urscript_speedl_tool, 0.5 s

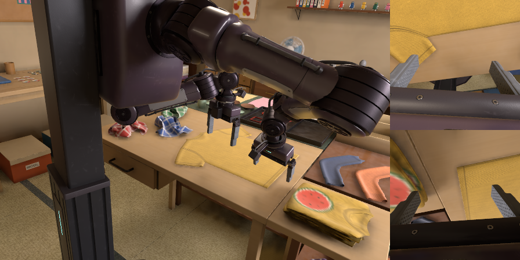R 279 458 791, 21 92 34, -74 -8 67, 110. L 119 408 914, 0 100 0, 62 0 -79, 110. Base. Camera 1332, 2 39 92, 100 -6 0

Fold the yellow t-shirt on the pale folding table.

speedl(in_tool([-0.025, 0.055, 0.007, 0.05, -0.11, -0.18]), a=5) # right
rq_move(0) # right
speedl(in_tool([0.000, 0.000, 0.000, 0.00, 0.00, 0.00]), a=5) # left
rq_move(0) # left
set_base([0.000, 0.000, 0.000])
